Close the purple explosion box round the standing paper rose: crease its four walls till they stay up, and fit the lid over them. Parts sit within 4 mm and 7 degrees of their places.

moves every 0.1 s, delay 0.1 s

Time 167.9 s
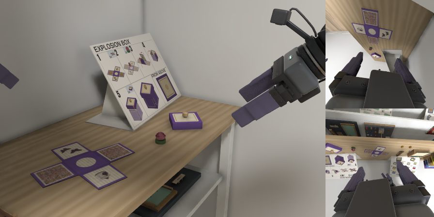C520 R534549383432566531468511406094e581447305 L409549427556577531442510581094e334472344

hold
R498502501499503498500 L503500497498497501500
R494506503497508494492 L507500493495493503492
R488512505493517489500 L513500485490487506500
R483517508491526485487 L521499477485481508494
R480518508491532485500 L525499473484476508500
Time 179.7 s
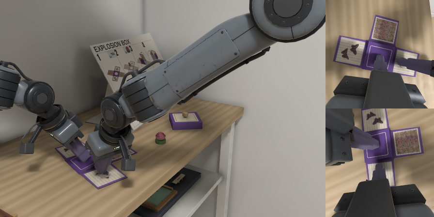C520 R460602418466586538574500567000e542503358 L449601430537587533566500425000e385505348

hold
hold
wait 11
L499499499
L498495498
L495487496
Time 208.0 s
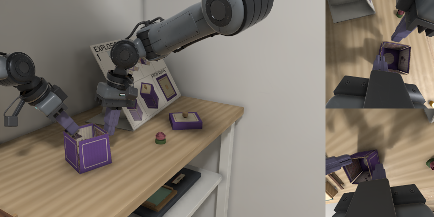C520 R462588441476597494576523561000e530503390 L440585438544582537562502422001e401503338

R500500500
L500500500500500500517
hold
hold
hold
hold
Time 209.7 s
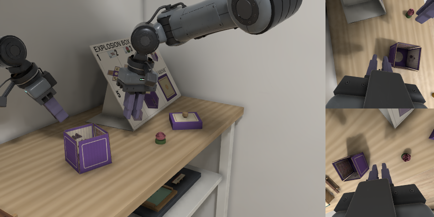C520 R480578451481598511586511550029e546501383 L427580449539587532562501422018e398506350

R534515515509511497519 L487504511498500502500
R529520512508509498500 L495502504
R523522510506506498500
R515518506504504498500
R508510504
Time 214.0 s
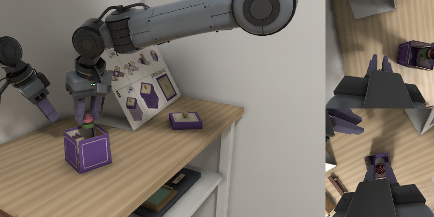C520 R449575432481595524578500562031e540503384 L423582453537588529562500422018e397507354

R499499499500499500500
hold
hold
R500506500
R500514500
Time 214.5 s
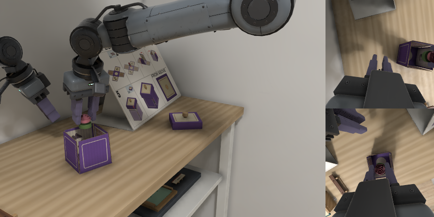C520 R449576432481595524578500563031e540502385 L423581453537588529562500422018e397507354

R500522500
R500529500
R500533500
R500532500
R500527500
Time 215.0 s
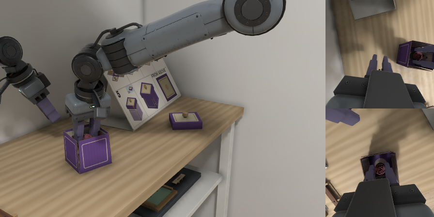C520 R449592432481595524578500563031e536503387 L423581453537588529562500422018e397507354

R500522500
R500515500
R500509500500500500510
R500504500500500500508
hold
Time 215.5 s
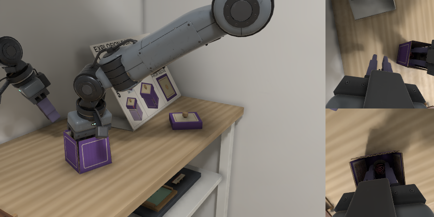C520 R449599432481595524578500563031e532503388 L423581453537588529562500422018e397507354

hold
hold
hold
hold
R500494500
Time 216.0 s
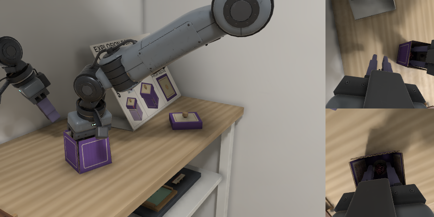C520 R449599432481595524578500563039e532503388 L423581453537588529562500422018e397507354

R500486500
R500475500
R500466500
R501462500
R500463500e510498496
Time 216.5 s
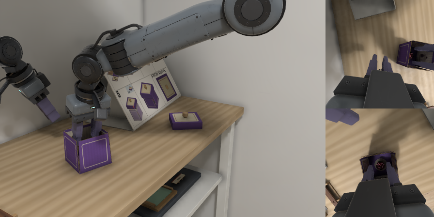C520 R449584432481595524578500563039e538503385 L423581453537588529562500422018e397507354

R500472500
R499483500
R500493499
hold
hold
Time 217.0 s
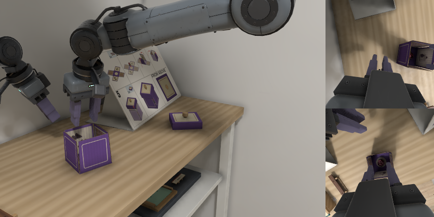C520 R449576432481595524578500563039e540502384 L423581453537588529562500422018e397507354

hold
R504499504500501500500
R509499509501502501500
R518500517502504501500
R527500525503507501503
R533499530503508501500
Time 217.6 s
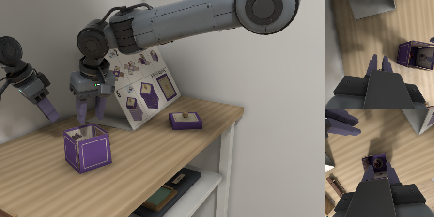C520 R455575438481594527581499559039e544501384 L423581453537588529562500422018e397507354

R537499533503508501500
R539499534503509502500
R539500534504509502505e517492503
R539500535504509501500e516492506
R539499536504509501500
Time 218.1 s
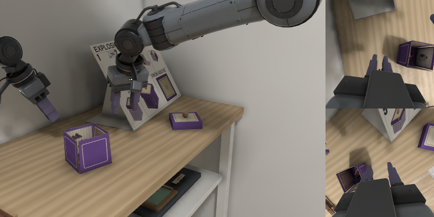C520 R476575456484592536590499545044e553497385 L423582453537588529562500422018e397507354

R538499535504509502500
R539501534504509502500
R539503534503509501500
R538506534503509501500
R537509534504509501500
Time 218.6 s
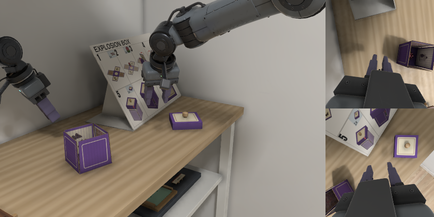C520 R497576476488589544596499528044e557495388 L423581453537588529562500422018e397507354

R537512533504509501500
R533512529503507501500
R529511525503506501500
R520508517502505501500
R512505510501503500500
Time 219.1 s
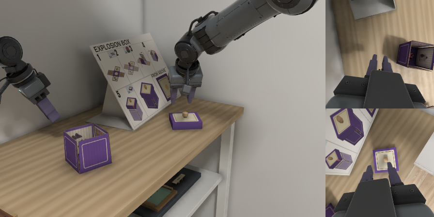C520 R516582493493586551599500514044e555494393 L423581453537588529562500422018e397507354

R505502505
hold
hold
hold
hold
R500504501
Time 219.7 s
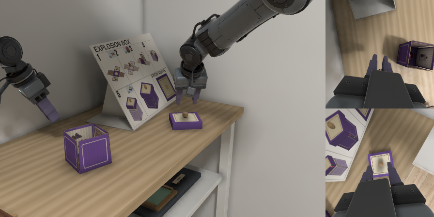C520 R518583495494586551599500512044e555494394 L423581453537588529562500422018e397507354

R500508503
R499514505e492500509
R499519506500501500494e488501512
R499519506e486502510
R499517503500500500490e487502508
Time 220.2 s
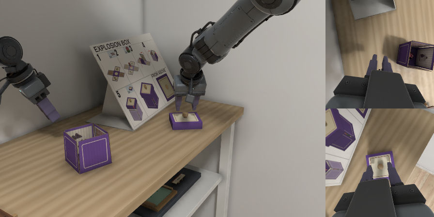C520 R517591497494586551599500512044e549495399 L423581453537588529562500422018e397507354

R500512503
R501509502
R500505501
hold
hold
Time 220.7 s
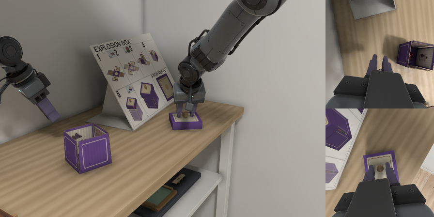C520 R517595498494585552599500512034e545495401 L423581453537588529562500422018e397507354

R500500500500500500476
hold
hold
hold
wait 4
R497494498500499500500
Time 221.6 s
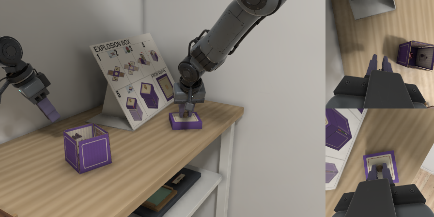C520 R517596498494585552599500512018e545495401 L423581453537588529562500422018e397507354

R494487495500498500500
R490477490500496500500
R485467485500494500500
R481461481500493500500
R476460478500492501500
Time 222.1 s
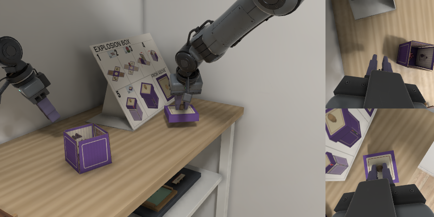C520 R510581491490585551598499520018e556494393 L423581453537588529562500422018e397507354

R471465474500491501500
R467473470500491500500e513496488
R464483466500491500500
R461491464500491500500
R460498463500491500500
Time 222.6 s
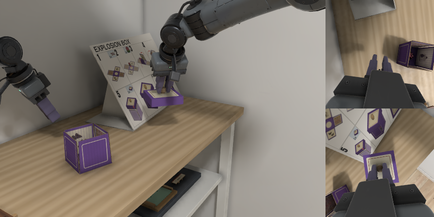C520 R494568476482585549594500535018e562493385 L423581453537588529562500422018e397507354

R460501463500491500500
R461502462500491500500
R461501462500492500500
R460501463500492500500
R461501463500492501500e491505499
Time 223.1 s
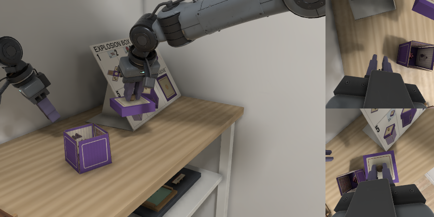C520 R472568454474585545587500550018e558496381 L423581453537588529562500422018e397507354

R463502464500492500500
R466502467500492500500
R470503472500494500500
R476505477500496500500
R483505483500497500500
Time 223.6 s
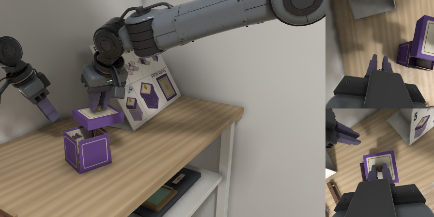C520 R453569436468585541579500561018e551499380 L423582453537588529562500422018e397507354

R488503489
R494502495500499500500
hold
hold
hold
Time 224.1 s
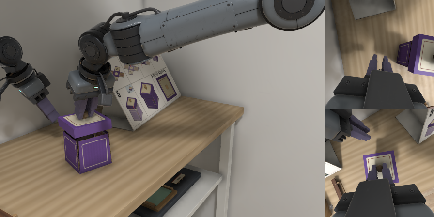C520 R449571432467585541577500563018e549500380 L423581453537588529562500422018e397507354

hold
R501502500
R501504500
R501506499
R500506499
R500506500
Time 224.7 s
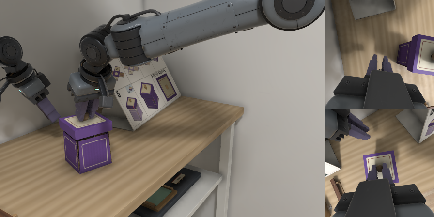C520 R449573432467585540577500563018e549500380 L423581453537588529562500422018e397507354

R500505500
R500505500
R500506500
R500506500
R500505500
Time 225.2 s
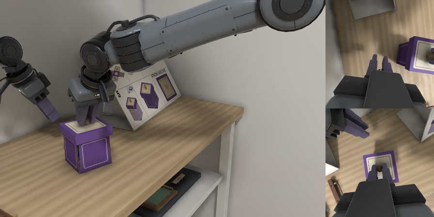C520 R449576432467585541577500563018e548501380 L423581453537588529562500422018e397507354

R500505500
R500506500
R500506500
R500505500
R500504500
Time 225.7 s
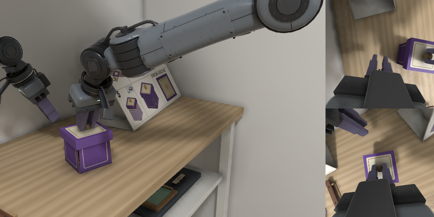C520 R449579432467585541577500563018e547501380 L423581453537588529562500422018e397507354

R500503500
R500503500
hold
hold
R500500500
hold
hold
hold
R500500500500500500518
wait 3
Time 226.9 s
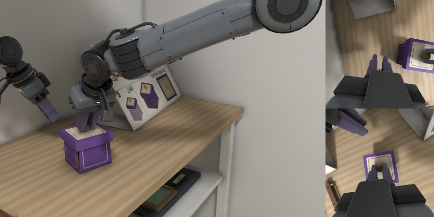C520 R449580432467585541577500563018e547501380 L423581453537588529562500422018e397507354

hold
hold
R500499499500500500505 L500500500500500500510
R502496498 L500498500
R504491496499500500514 L500495500500500500529
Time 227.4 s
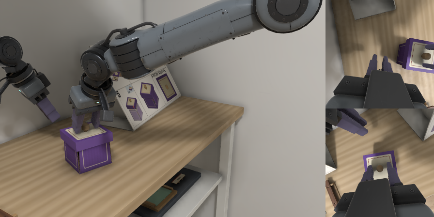C520 R450579431467585541577500563041e547501380 L423581453537588529562500422018e397507354

R506481493 L500492500
R508472490500500500519 L500491499500500500537
R509467487 L500491499
R510465487500500500520 L500491500500500500527
R509467489 L500491500
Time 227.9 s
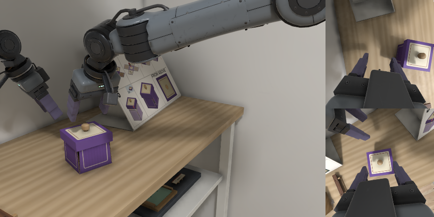C520 R454563426467585540577500563088e556497377 L423576453537588530562500422080e398507353

R508472491500501500507 L500491500499500500514
R505481493 L500493500
R502489496 L500495501
R501495499 L500498500
hold
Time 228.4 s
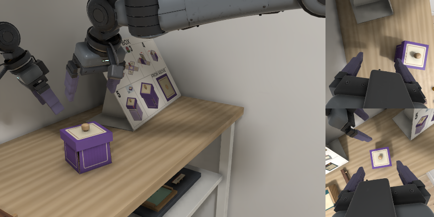C520 R457554423467586540578500563094e561495377 L423573453537588529562500422094e400506353

hold
hold
hold
hold
hold
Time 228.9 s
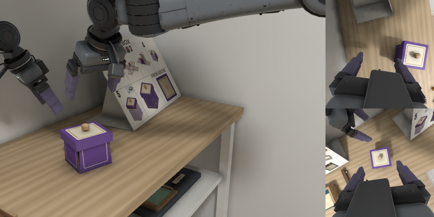C520 R457554423467585540578500563094e561495377 L423573453537588529562500422094e400506353

hold
hold
hold
hold
hold
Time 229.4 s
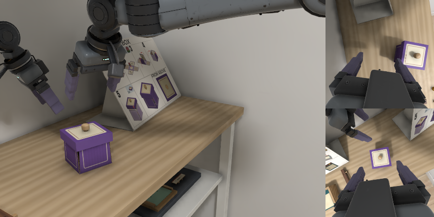C520 R457554423467585540578500563094e561495377 L423573453537588529562500422094e400506353

done
